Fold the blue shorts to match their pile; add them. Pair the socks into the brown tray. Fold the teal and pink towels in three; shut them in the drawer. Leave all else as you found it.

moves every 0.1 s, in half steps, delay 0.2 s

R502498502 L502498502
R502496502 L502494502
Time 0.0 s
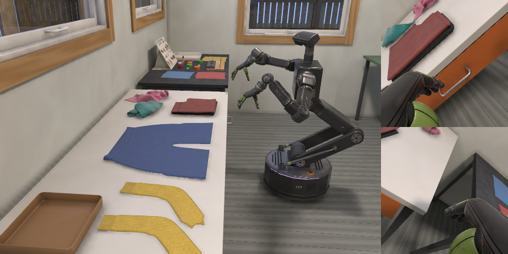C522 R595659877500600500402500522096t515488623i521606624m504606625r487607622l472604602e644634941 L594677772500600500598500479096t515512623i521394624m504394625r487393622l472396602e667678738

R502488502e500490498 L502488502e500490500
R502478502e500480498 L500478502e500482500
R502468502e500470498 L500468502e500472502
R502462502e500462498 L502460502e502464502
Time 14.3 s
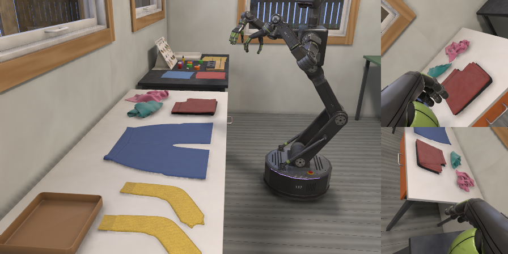C522 R596600939500600500433500426096t515488623i521606624m504606625r487607622l472604602e673587978 L595588771487599497594511467051t515486624i521420625m504420625r488419622l472417609e665596732

L507512521500534498500
L507512523498534498500
L507510521498534498500
L507512521500536498500
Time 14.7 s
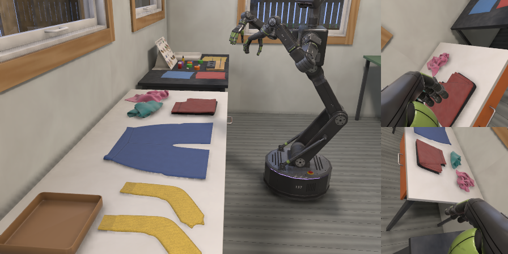C522 R596600939500600500433500426096t515488623i521606624m504606625r487607622l472604602e673587978 L596591775489599499582508443051t515486624i521420625m504420625r488419622l472417609e664598733

L507512523499536496500
L507512521499534496500
L509510521500534498500
L509512523500536498500
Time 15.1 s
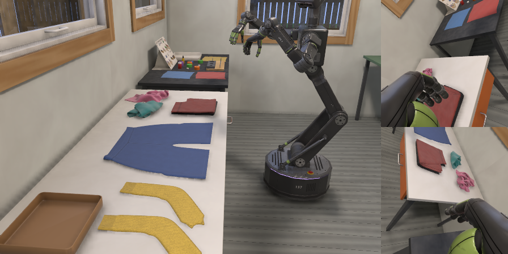C522 R596600939500600500433500426096t515488623i521606624m504606625r487607622l472604602e673587978 L597594780491600500564506423051t515486624i521420625m504420625r488419622l472417609e662599734

L507512523498536498500
L505512521498534498500e480498511
L507510521499534496500e483492508
L509510521499534496500e480496511
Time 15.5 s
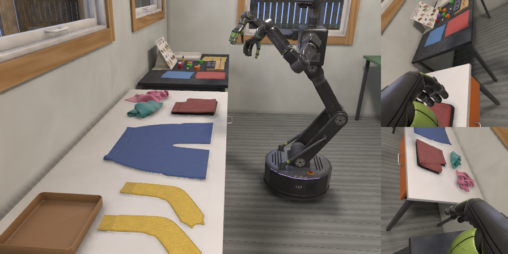C522 R596600939500600500433500426096t515488623i521606624m504606625r487607622l472604602e673587978 L598597785493600501541504409051t515486624i521420625m504420625r488419622l472417609e657600737

L507512523498534498500e478500513
L507512523498536498500e476496514
L507510521500536498500e476492514
L507512521499534496500e478494513
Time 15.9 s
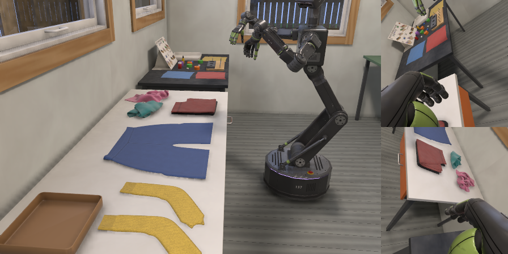C522 R596600939500600500433500426096t515488623i521606624m504606625r487607622l472604602e673587978 L599600789495600501516502401051t515486624i521420625m504420625r488419622l472417609e653599739

L507512521499534496500e475494516
L507512521500536498500e473494518
L507512523498536498500e475494518
L507510521498532498500e475492518
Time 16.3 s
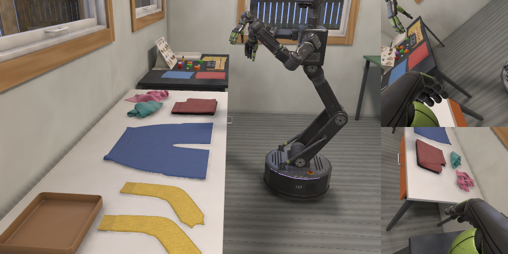C522 R596600939500600500433500426096t515488623i521606624m504606625r487607622l472604602e673587978 L600603794499600501489501401051t515486624i521420625m504420625r488419622l472417609e649598742

L505504513500520498500e484496512
hold
hold
hold
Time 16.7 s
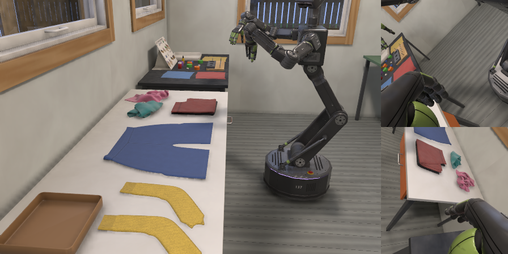C522 R595600939500600500433500426096t515488623i521606624m504606625r487607622l472604602e673587978 L600605797500600500469500405051t515486624i521420625m504420625r488419622l472417609e644596745

hold
L502500500
hold
L502500500
L502498500
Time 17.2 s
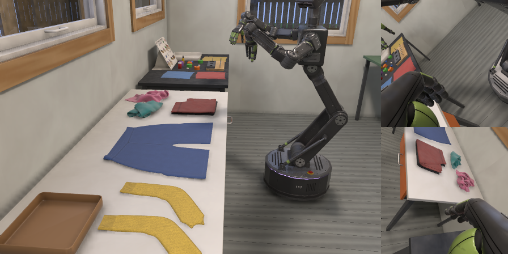C522 R596600939500600500433500426096t515488623i521606624m504606625r487607622l472604602e673587978 L600605797500600501470500405051t515486624i521420625m504420625r488419622l472417609e644596745

hold
hold
hold
B503504503
B508512509
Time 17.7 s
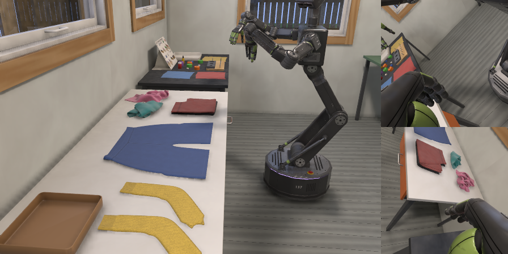C522 R596600939500600500433500426096t515488623i521606624m504606625r487607622l472604602e673587978 L600605797500600501470500405051t515486624i521420625m504420625r488419622l472417609e644596745

B513522516
B518530522
B522537528
B526544533
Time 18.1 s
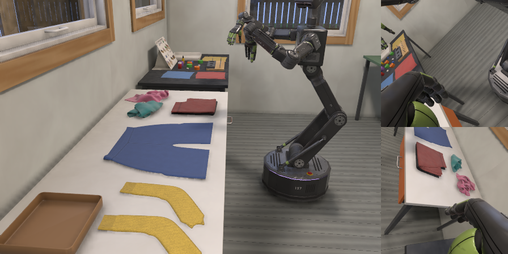C522 R588600930500600500435500424096t515488623i521606624m504606625r487607622l472604602e666587972 L598605789500600500473500404051t515486624i521420625m504420625r488419622l472417609e643596739

B529550536
B532554538
B533557541
B533557543
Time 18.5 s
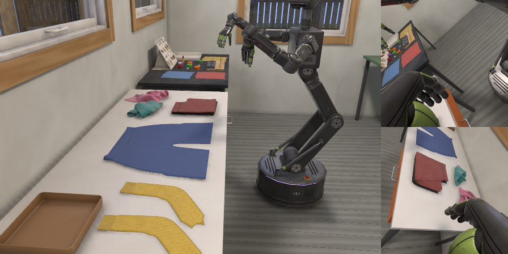C522 R565600899500600500443500418096t515488623i521606624m504606625r487607622l472604602e641587951 L589605759500600500483500401051t515486624i521420625m504420625r488419622l472417609e640596716

B533558543
B533557541
B531553539
B528548536
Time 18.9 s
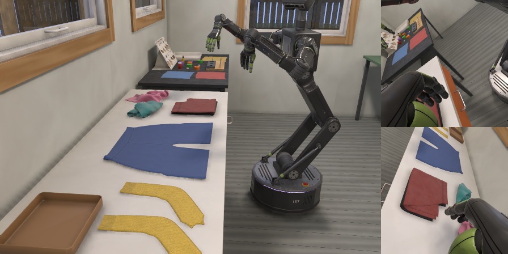C522 R542600856500600500454500411096t515488623i521606624m504606625r487607622l472604602e610587919 L584605721500600500496500400051t515486624i521420625m504420625r488419622l472417609e640596686

B526543532
B523537527
B518530522
B513522516
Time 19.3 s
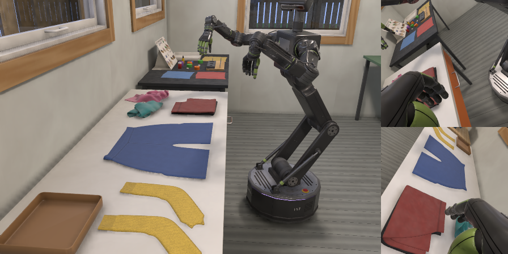C522 R527600820500600501464500407096t515488623i521606624m504606625r487607622l472604602e588587888 L583605689500600501507501400051t515486624i521420625m504420625r488419622l472417609e643596659

B508512509
hold
hold
hold
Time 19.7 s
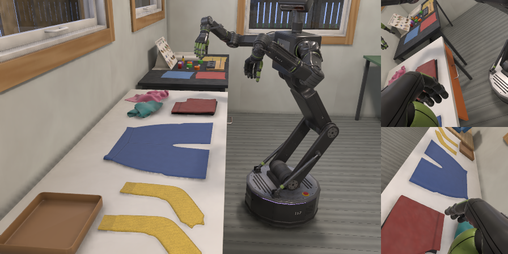C522 R522600804500600501468501405096t515488623i521606624m504606625r487607622l472604602e578587873 L583606676500600501511501401051t515486624i521420625m504420625r488419622l472417609e645596647

hold
hold
hold
hold
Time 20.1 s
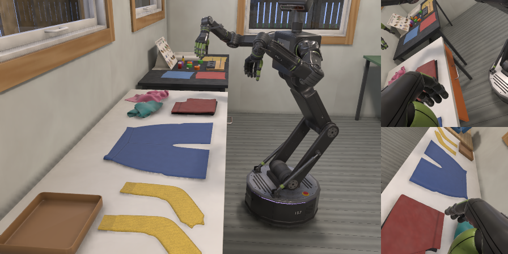C522 R522600806500600500468500405096t515488623i521606624m504606625r487607622l472604602e578587873 L583605678500600500511500401051t515486624i521420625m504420625r488419622l472417609e645596648

hold
hold
hold
hold
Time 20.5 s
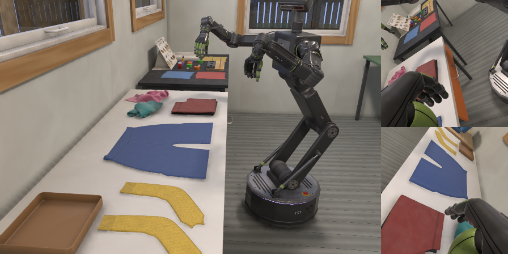C522 R522600806500600500468500405096t515488623i521606624m504606625r487607622l472604602e578587872 L583605677500600500511501401051t515486624i521420625m504420625r488419622l472417609e645596647

B502503500
B506508500
B509513500
B512518500
